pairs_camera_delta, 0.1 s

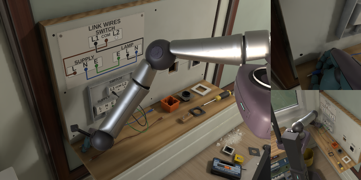R -218 240 1060, -50 68 54, 10 -57 81, 8, tips 18 31 106, 18 64 107, 6 44 74, -10 40 66, -21 39 59. Base. Camera 802, 0 -82 -57

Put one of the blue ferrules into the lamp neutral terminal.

position x=+1 y=+2 z=+1 rotation rx=+0.0 ry=+0.1 rz=+0.0 grip=-1 thumb thumb_x=+0 thumb_y=+2 thumb_z=+1 index index_x=+0 index_y=-2 index_z=+1 middle middle_x=+0 middle_y=+0 middle_z=+0 ring ring_x=+0 ring_y=+0 ring_z=+0 little little_x=+0 little_y=+0 little_z=+0 | base forward=+0 left=+0 turn_left=+0.0
